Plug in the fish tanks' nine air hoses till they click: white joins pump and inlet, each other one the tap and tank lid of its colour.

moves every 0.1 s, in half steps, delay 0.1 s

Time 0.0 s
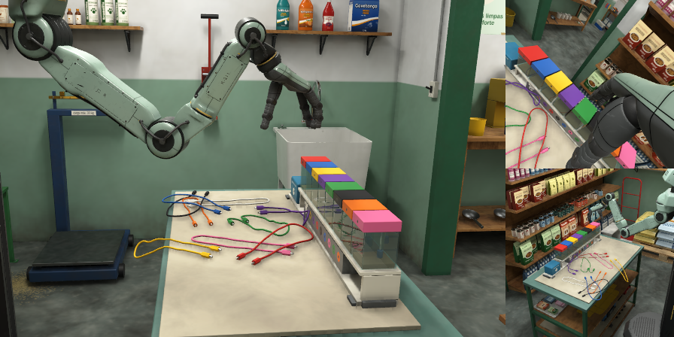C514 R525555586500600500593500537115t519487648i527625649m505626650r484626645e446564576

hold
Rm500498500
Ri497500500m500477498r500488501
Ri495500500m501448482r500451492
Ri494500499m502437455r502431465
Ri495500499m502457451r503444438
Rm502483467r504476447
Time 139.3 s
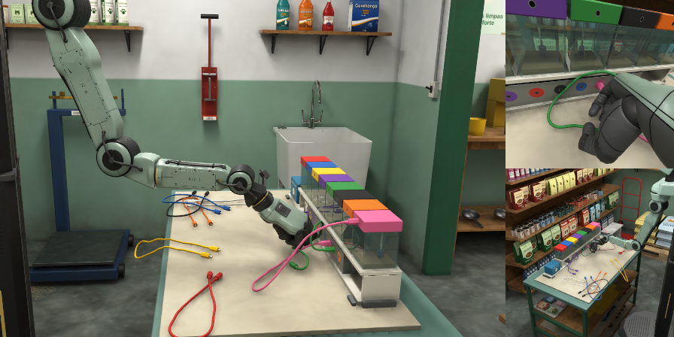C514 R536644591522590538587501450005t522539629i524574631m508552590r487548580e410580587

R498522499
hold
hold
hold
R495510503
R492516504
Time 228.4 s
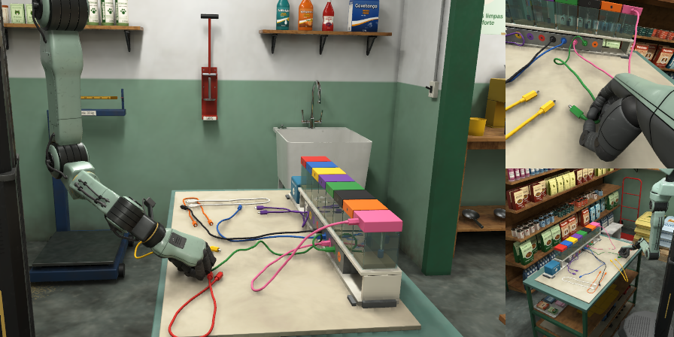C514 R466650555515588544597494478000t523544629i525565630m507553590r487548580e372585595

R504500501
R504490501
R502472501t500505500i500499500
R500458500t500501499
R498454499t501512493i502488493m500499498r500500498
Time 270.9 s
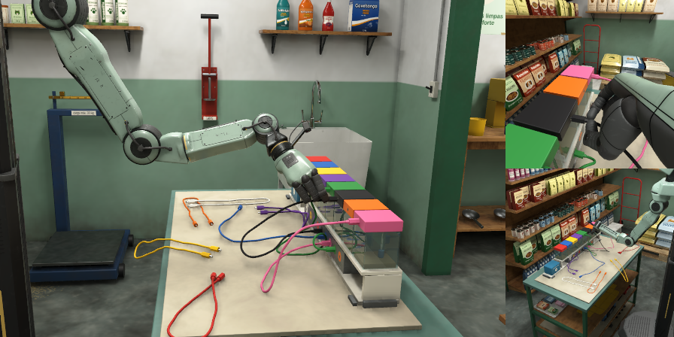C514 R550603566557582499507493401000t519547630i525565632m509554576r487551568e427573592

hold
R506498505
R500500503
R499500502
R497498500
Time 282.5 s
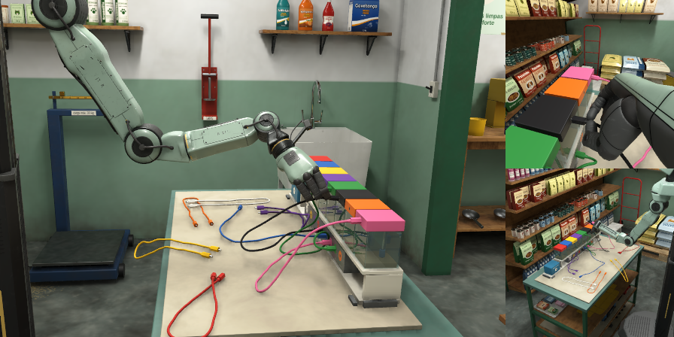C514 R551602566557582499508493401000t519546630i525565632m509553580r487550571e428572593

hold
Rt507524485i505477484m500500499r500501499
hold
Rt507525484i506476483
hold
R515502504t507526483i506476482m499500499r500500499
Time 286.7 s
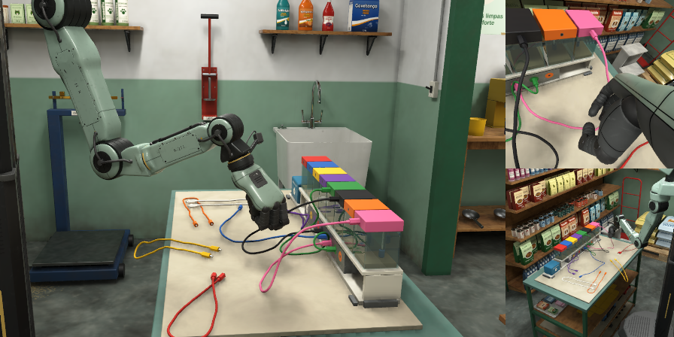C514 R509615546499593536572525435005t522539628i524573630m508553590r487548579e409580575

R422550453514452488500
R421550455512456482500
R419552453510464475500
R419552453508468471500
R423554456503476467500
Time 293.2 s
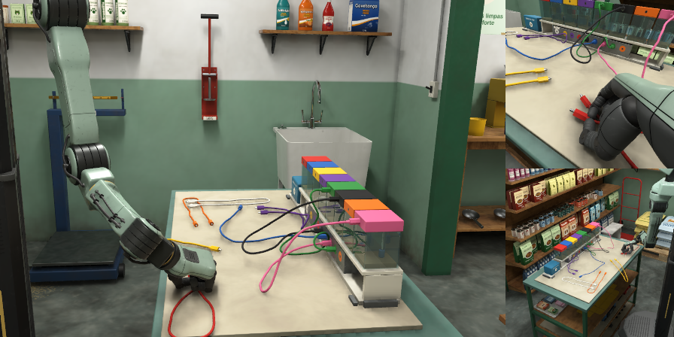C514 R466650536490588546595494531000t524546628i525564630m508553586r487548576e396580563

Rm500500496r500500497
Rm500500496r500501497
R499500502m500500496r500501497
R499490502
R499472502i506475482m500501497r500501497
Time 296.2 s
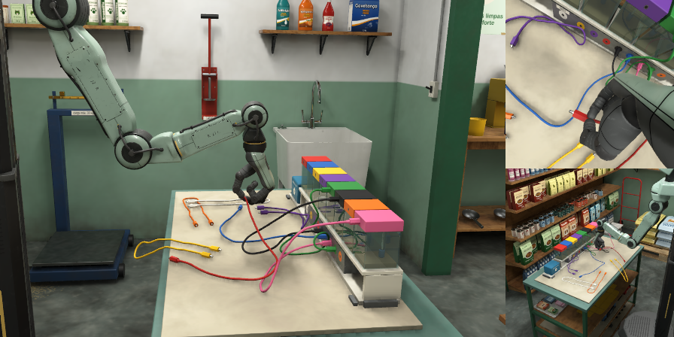C514 R497615604444583504582556492000t523546629i525564631m508554575r486552567e422575593

R600494552453546450500
R587502539464544448500
R573512528479542450500
R562524519489540450500
R547536509501542454500
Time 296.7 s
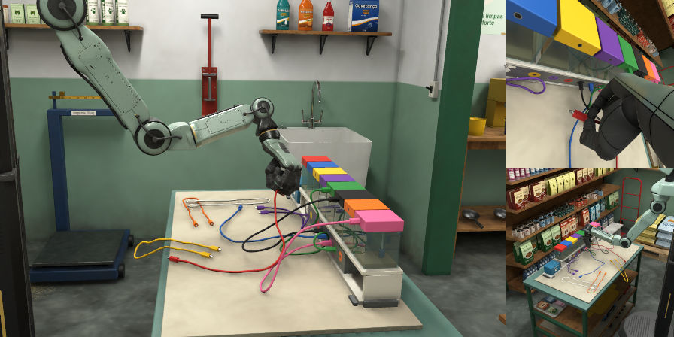C514 R524615617480597487580509441000t524546629i525564631m508554575r486552567e429569609

R534546499510542459500
R526554490514542460500
R520560485519544464500
R514562483523546465500
R510562478525546466500
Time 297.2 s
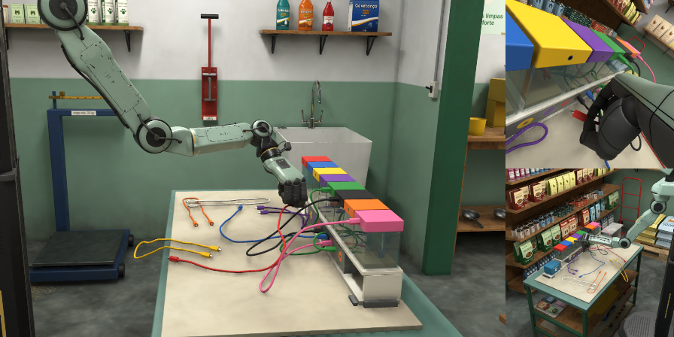C514 R535628618515599496549489413000t524546629i525564631m508554575r486552567e429569611

R507564472525546469500
R510552478520538475500
R519528489511522486500
R518510497505510494500
hold
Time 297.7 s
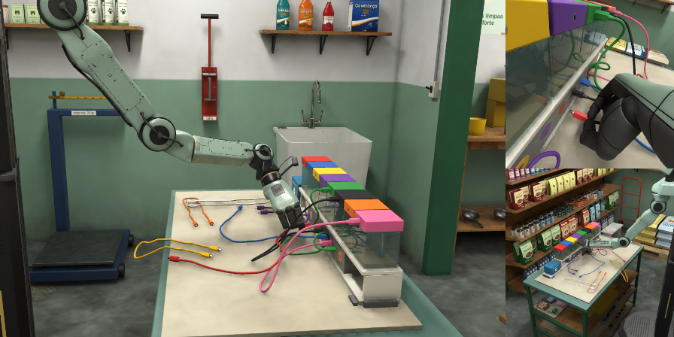C514 R540642613539592505514499401000t524546629i525564631m508554575r486552567e432567611

Rt503526482i506475481
Rt502523486i505478485m500501499r500501499
Rt502519488i504482488m500501498r500501498
Rt501515491i503485491r500501498
Rt501514492i503486492r501500500
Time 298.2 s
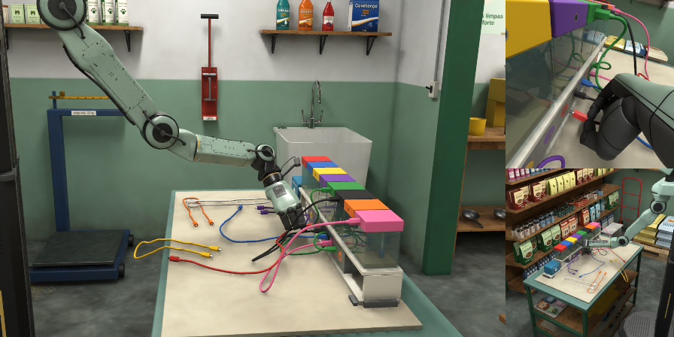C514 R541642613540591505512500401000t523546629i525564631m508555574r486552566e434566611

R504500501m500499501r500500501
R512502502
R515500504
R515498504
R510500503
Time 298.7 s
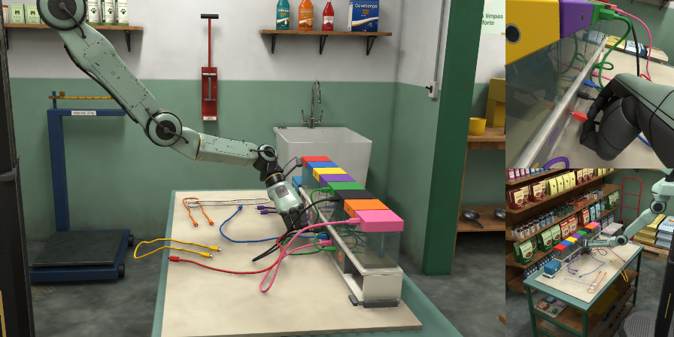C514 R543642614540591505512500401000t523545629i525564631m508554574r486552566e436563612

Rt500511494i502489493m500500502r500499502
Rt500508496i502492495m500499504r500498503
Rt500505497i501494497m500499505r501498504
Rt500504498i501494497m500499506r501498505
R504496501t500505498m500500505r500499505
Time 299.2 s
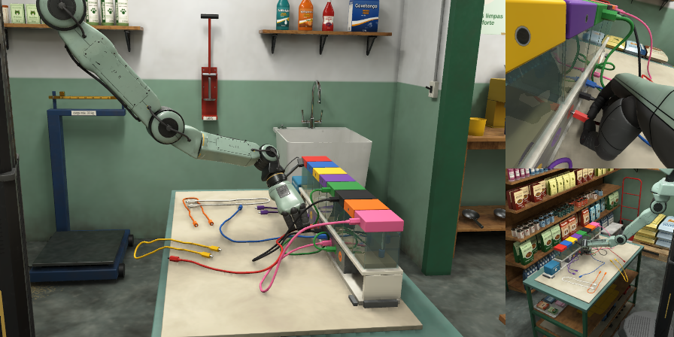C514 R544642614540591505512500401000t523545629i525565632m508553578r486550570e438562613

R504494501t500506497i501493496m500500504
R506492502t500507497
R505490504i502492495
R506488505t501508496i502491495
R507488503
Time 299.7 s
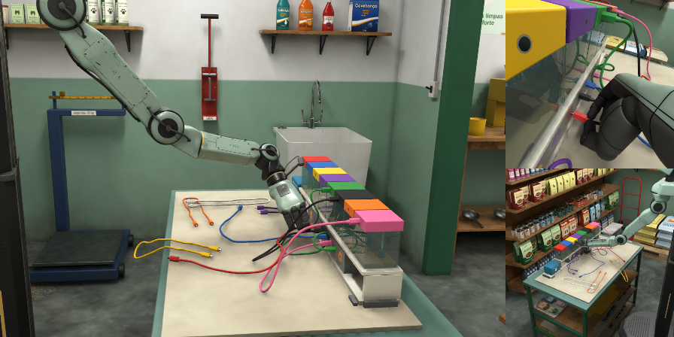C514 R544641614540591505512500401000t523545629i525565632m508553584r486549574e437563612

R518486507t500507497i501492496
R536482513t500504498i501494497r500500501
R542480515m500500501
Rt500504498
R527488508t500505497i501492496
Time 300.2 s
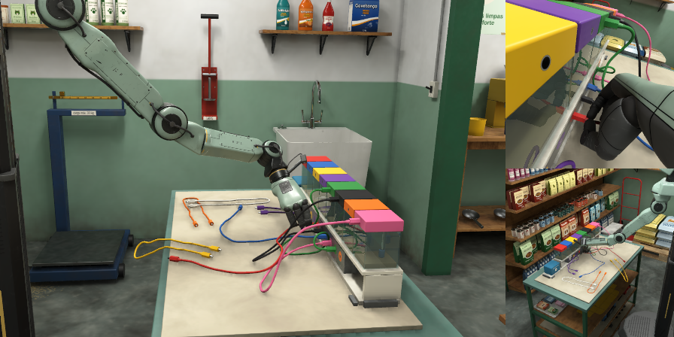C514 R545639614539592504511500401000t523546629i525566632m508553584r486549575e441559614

R515494504
R507496503t501506497i502491495
R507496503
Rt501507497i502490495
Rt501508496m500500499
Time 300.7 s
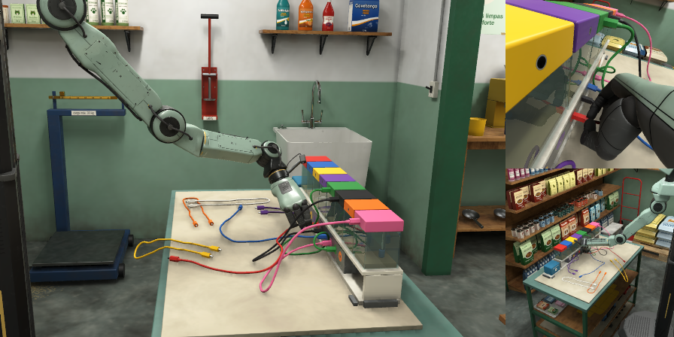C514 R545639614540592505512500401000t523546629i525566632m508553585r486549575e439562613

Ri502489494r500500499
R507496503t501507496i502491495
R504500501t500501498i501498497m500500502r500499502
R503500500t500496499i500505498r500499504
R502500501t499494500i499508499m499500503r500499505
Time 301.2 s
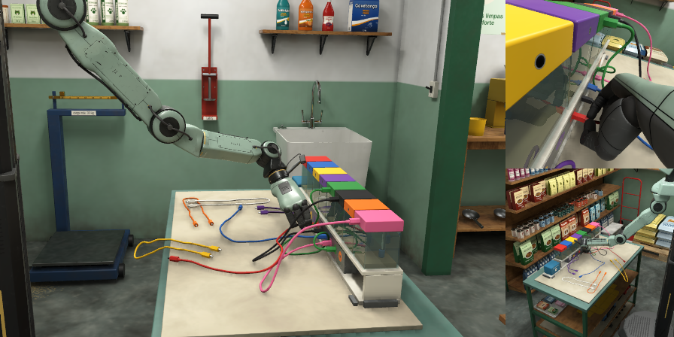C514 R545639614540591505512500401000t523545628i525566631m508553585r486549576e438562613

R498496499t500494501i499508500m499500503
R494494498i499506501
R487490497t500499500i499501500m500500502
R483484499500498500500i500499500
R478478511495486506500
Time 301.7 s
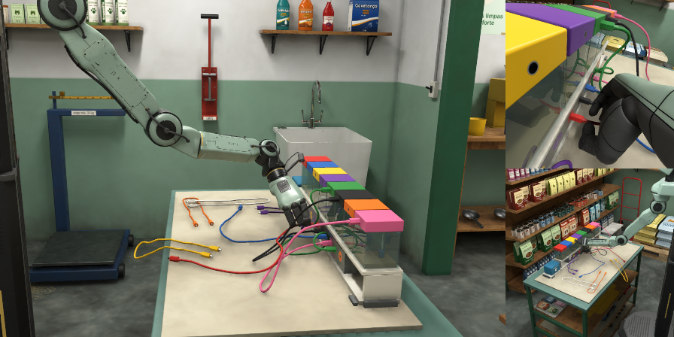C514 R544637614540591505512500401005t522539629i524575631m508552589r486548580e436564612

R475472534488466516500
R477470551481448523500
R480476561478438528500
R480484563482436529500
R477492567490434528500
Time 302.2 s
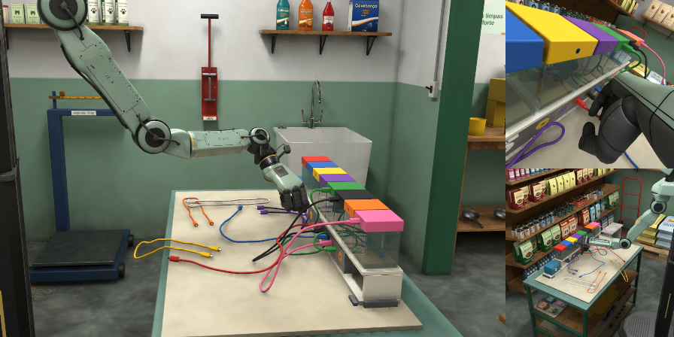C514 R537631626520598503553492416005t522539629i524574631m508552589r486548580e428569612

R473498568499432527500
R466504575511430524500
R461506581519428521500
R456508580523428513500
R457508579523428506500
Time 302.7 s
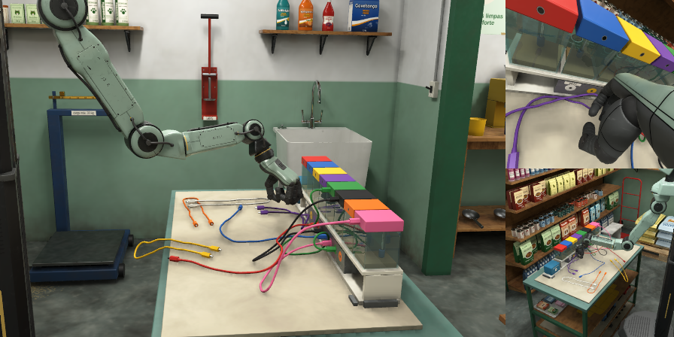C514 R526631647493599512594511467005t522539629i524574631m508552589r486548580e423572610

R454510576526430500500
R454508576528432494500
R450512575530436488500
R450512575531442484500
R458520559527458486500
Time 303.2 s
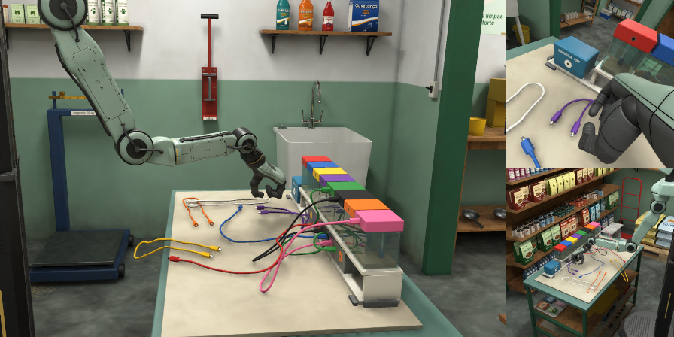C514 R513634669485595527594506534005t522539629i524574631m508552589r486548580e416576606

R473528537519476489500
R485542519511488496500
R495554506
R500554500
R501546498
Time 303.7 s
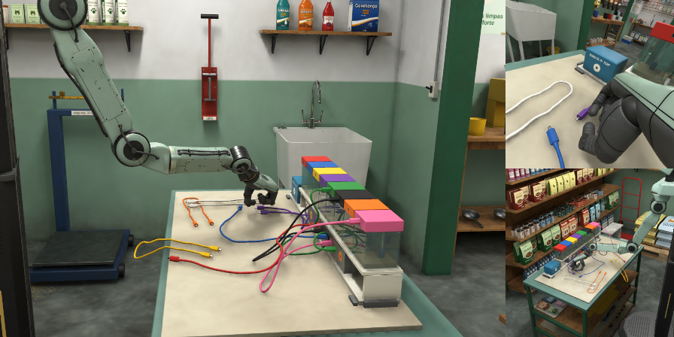C514 R507644677485593535587495550005t522539629i524574631m508552589r486548580e414577605

R500528510
R500510526
R499502533
R500500536
R502500535
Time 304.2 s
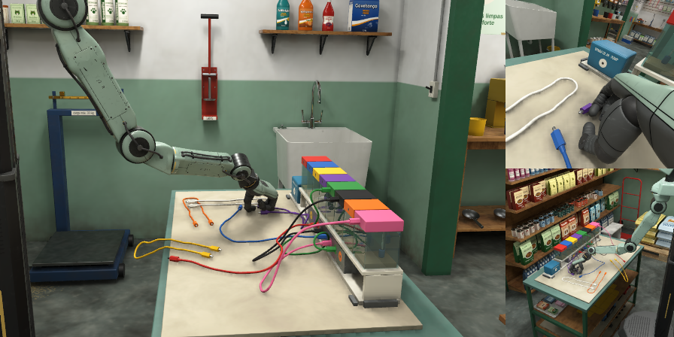C514 R507649682485593535587495550004t522539629i524574631m508552589r486548580e417576608

R509498533
R513500531
R513500531
R509486520
R503468502
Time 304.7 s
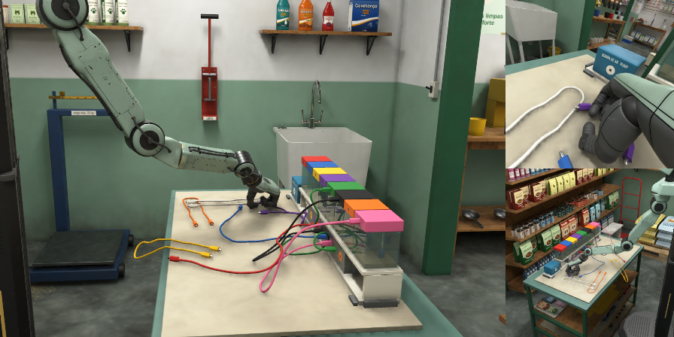C514 R510649691485593535587495550004t522539629i524573630m508552589r486548580e422572614

R514468476
R537480450
R553488440
R557492438
R539494457
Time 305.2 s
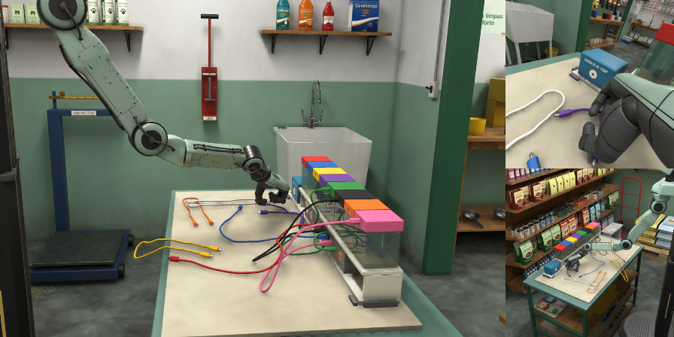C514 R519643681485592535587495549004t522539629i524574631m508552589r486548580e426571611

R517496483
hold
hold
R492502529498494499500
R486506556500488500500
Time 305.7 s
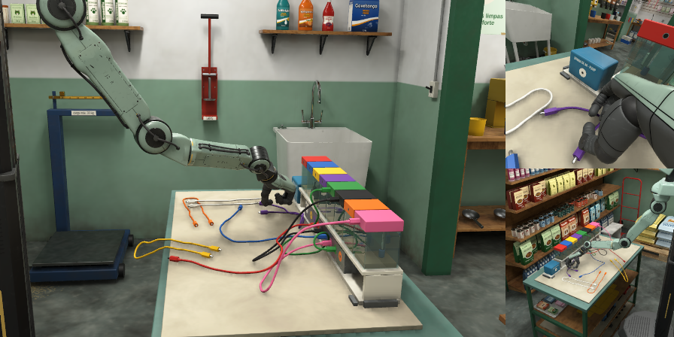C514 R522642678485593535586495550004t522539629i524574631m508552589r486548580e429569609

R483510566500488500500
R483518563501488498500
R485522547501490498500
R492524529498494499500
R496526515
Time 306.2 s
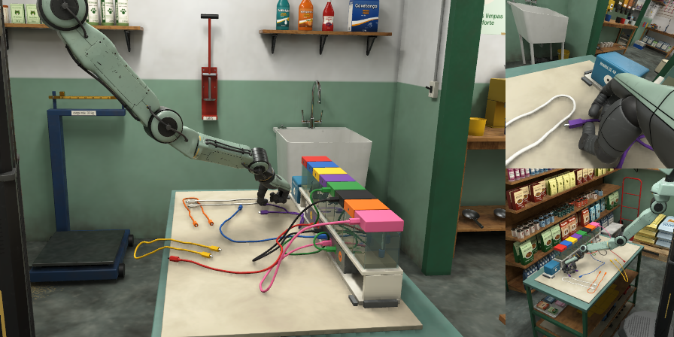C514 R518647693482593533580495559004t522539629i524574631m508552589r486548580e435563617

R499526504
R500516500
R498510499500500500500
hold
Rt499500502
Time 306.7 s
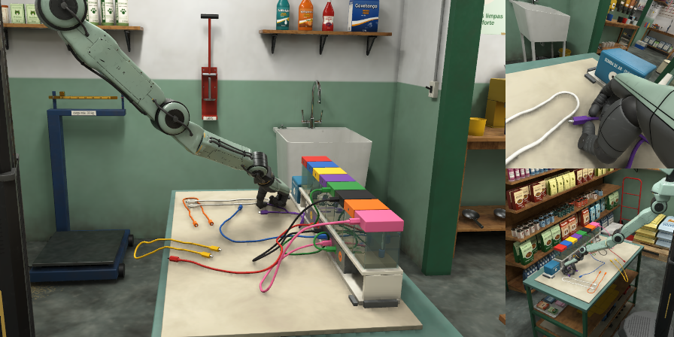C514 R518650694482593533580495560004t523539627i524574631m508552589r486548580e440557621

Ri500498500
R501508498t499503501i501495500
R502508497t499504501
Ri500495500
Ri500495500
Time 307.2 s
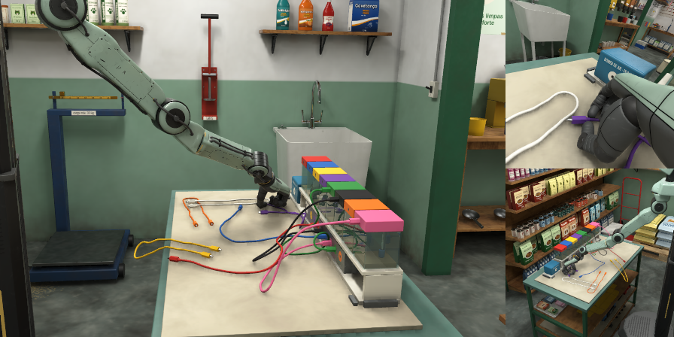C514 R518650694482593532580495560002t524540629i525569631m508552589r486548580e441557621

Rt498499500i500495500
Ri501494500
Ri501494499
Ri501494498
Rt498507498i501495496r500500499
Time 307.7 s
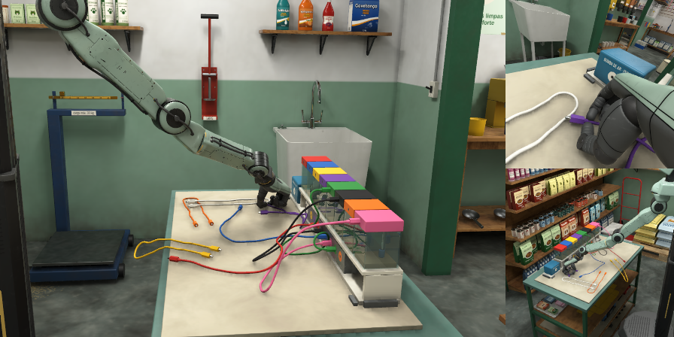C514 R518650694482593532580495560001t525538628i525563631m508552589r486548580e441557621

Rt500519492i503486490m500500497r500500497
Rt501528486i505479483m500500496r500500496
Rt502529484i506477482m500500496r500500496
Rt503528484m500500496r500500496
R500504500t503528484i506477482m500500496r500500497
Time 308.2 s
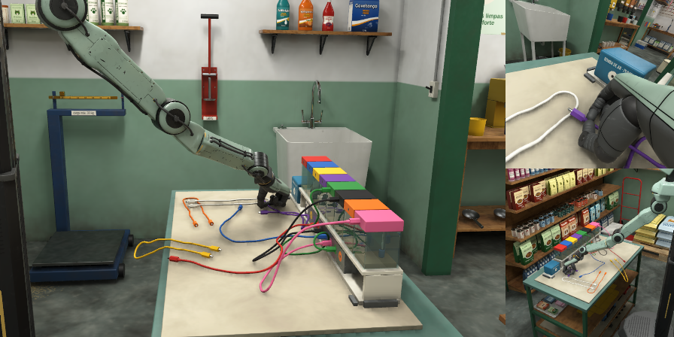C514 R518650694482593533580495560000t524542627i526560629m508553585r486548575e441557621

R500498500t503529483i506476481m500500496r500501497
R502488501i506476480m500500496r500501497
R501470498t503528483i506476480m500500496r500501497
R500456497t502524486i505479483m500500497r500501497
R497454498t501520489i504482487m500500497r500501497
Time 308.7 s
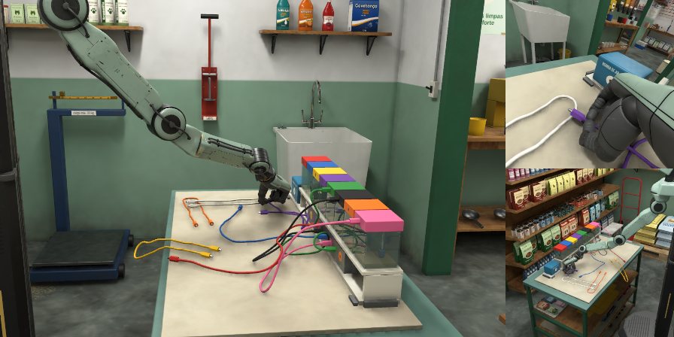C514 R518646694482593532580495560000t524544629i525560630m508553578r486549570e437561619

R498460499t501516492i504485490m500501497r500501497
R500478500t501518491i504484489r500501498
R502494501t501517491m500501498r500502499
Rt501514493i503487491m500501500
Rt500511495i502490493m500500501r500500501
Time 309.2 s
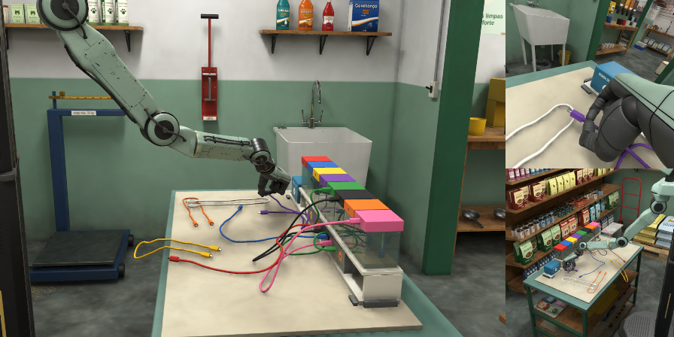C514 R518639694482593532580495560000t523543629i525560631m508554574r486552567e433565617

R498498499t500508496i502492495m500499503r500499502
R492490494499500504500t499505497i501495496m500499505r500498504
R484482485497500510500m500499505r500498505
R465474467492502519500i499494496m500500505r500499504
R444472445485504532500m500500504r500499503
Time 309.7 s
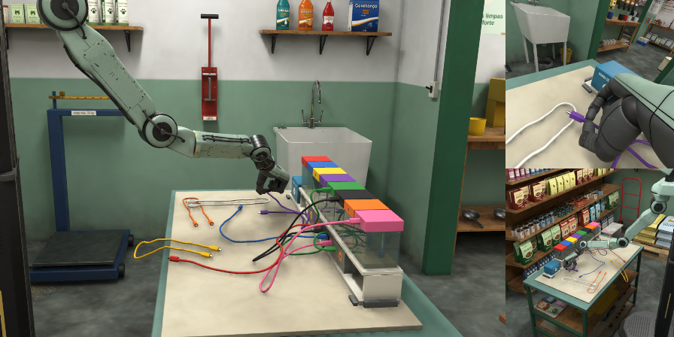C514 R515636691477592531580500559000t523543629i526562631m508553580r486550572e432566616

R429470428478508537500r500500502
R426468420473512537500m500500502r500500502
R423468410466518537500
R423466405460526534500m500500502r500500502
R429464403456538529500
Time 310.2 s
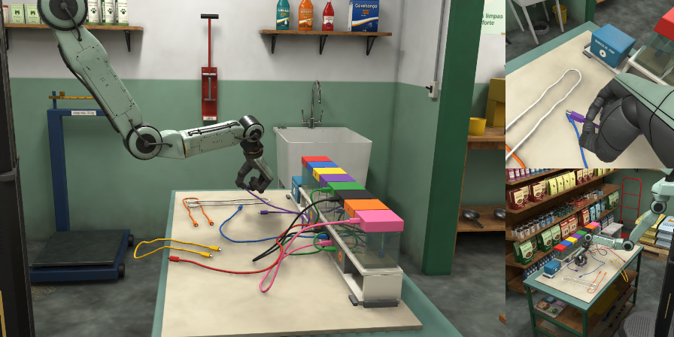C514 R494627669451586514582539543000t523542629i526562631m508553584r486549575e422573609

R443464401453554524500
R468470408454568512500
R496480422460574502500
R520490434463578491500
R541498446467578481500
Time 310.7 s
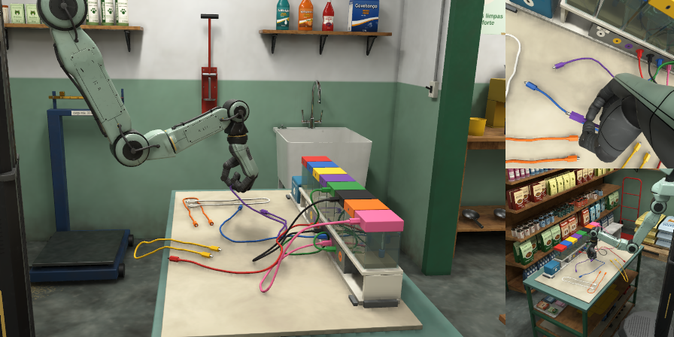C514 R485619644450585515581552473000t523542629i526562631m508553586r486549576e413578606

R559502455470576471500
R575506460472574462500
R587514465475566454500
R595524468479558450500
R598536471484548449500
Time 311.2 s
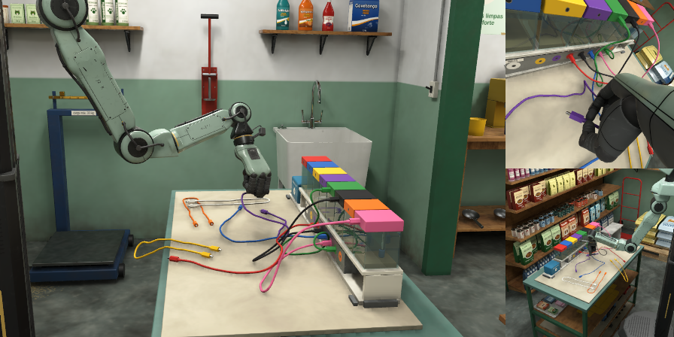C514 R507622632492599514551516416000t523542629i526561631m508553586r486549576e415576609

R591548473492534453500
R584556475497524456500
R574562478500518462500
R565562483505512468500
R553546491505506478500
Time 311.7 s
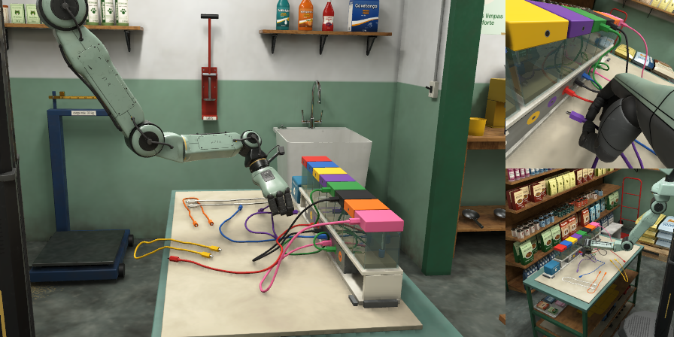C514 R531636625533594506528497404000t523542629i526561631m508553586r486549576e423572612

R540522498
R523506500501500496500
R507502501
hold
hold
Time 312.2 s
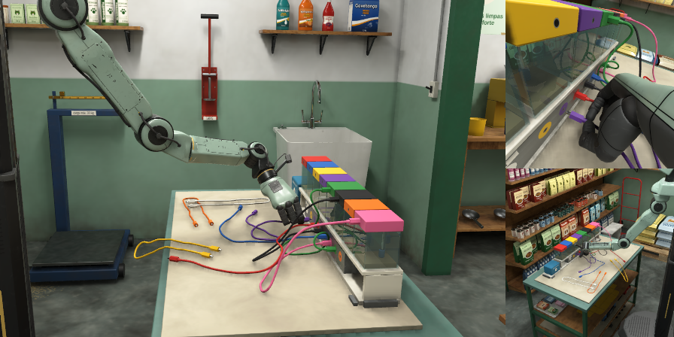C514 R539641624540591507525496403000t523542629i526561631m508553586r486549576e429568614

R500502503507510501500m500500499r500500499
R502504504516520503500
R503504505517524504500
R503504505516522503500
R500502503510514503500
